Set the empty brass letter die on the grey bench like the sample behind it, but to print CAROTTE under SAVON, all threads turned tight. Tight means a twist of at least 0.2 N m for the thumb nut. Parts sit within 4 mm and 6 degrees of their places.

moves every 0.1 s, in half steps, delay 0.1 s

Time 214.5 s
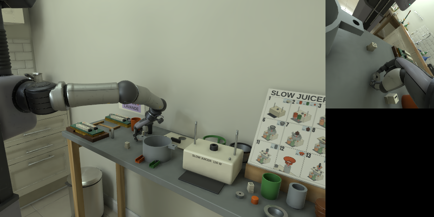C516 R473619521500600500401500489012t513522604i513557605m505537555r492535549e464547466

R440420510499460498500
R408420516499438498500
R390428518500426500500e487464530
R380448519500418500500e480470542
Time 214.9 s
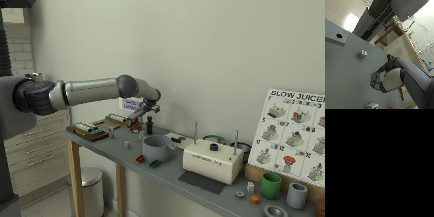C516 R462606523501600500407501463012t513522604i513557605m505537555r492535549e463539468

R380466519500416500500t500505499i501494499e474476555
R378484520500416500500t500506499i501493499e467480564
R378494520498418501500t500508498i501492498m500500499r500500499e459486573
R378502520498418501500t500509498i501491498m500501498r500501499
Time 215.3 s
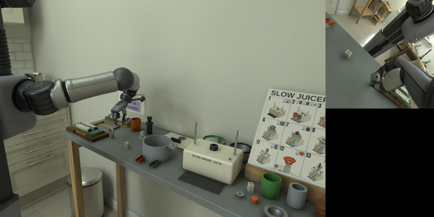C516 R441600526501600501437501422012t513522604i513557605m505537555r492535549e458535478

R381508521498418501500t500510498i501490498r500501498
R390516518500424500500t501511497i501489497
R404524515501436502500m500500499
R437534508501460502500i501488497
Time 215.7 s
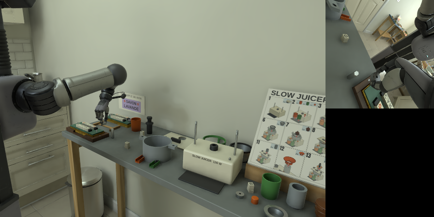C516 R421602530501600500481500402012t513523604i513556605m505538554r492536547e447534492

R470536504501480502500t500511497
R492528501
hold
hold
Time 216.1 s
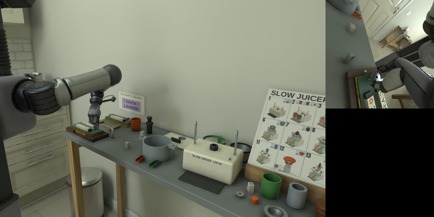C516 R415608531500600500495500400012t513523604i512556605m505538553r492536547e445536495

hold
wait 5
R497500499499500498500
R497504499
R497508499
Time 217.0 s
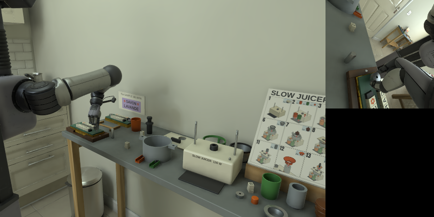C516 R415609531500600500494500400012t513523604i512556605m505538553r492536547e445536495

R497508499
R497506499
R498504501
R498506501
